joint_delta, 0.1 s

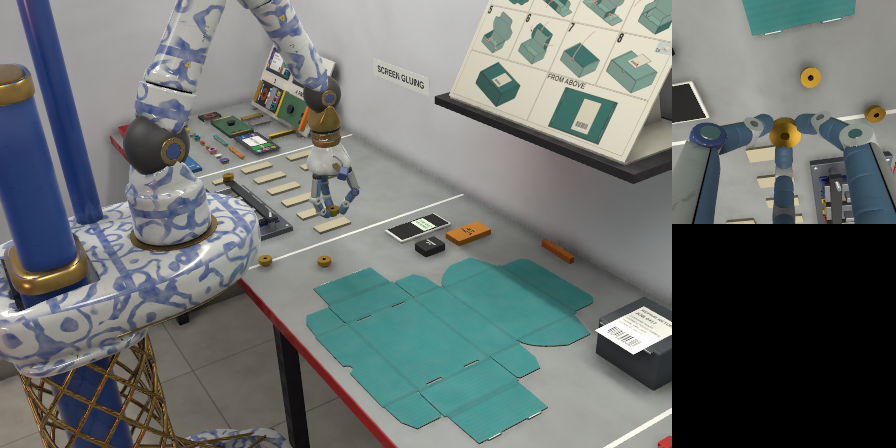R joints -15 26 -11 130 12 24 -146, 407 26 115, 1 0 -100, -76 65 -1, 24, tips 0 -20 146, 17 10 146, -17 10 146. Torso joints 559. Base. Camera -232 -1204 808, 41 78 -47, 86 -50 -7

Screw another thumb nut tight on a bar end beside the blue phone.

R469487558519442494409485t500506498i490495495m509495496 B500500500
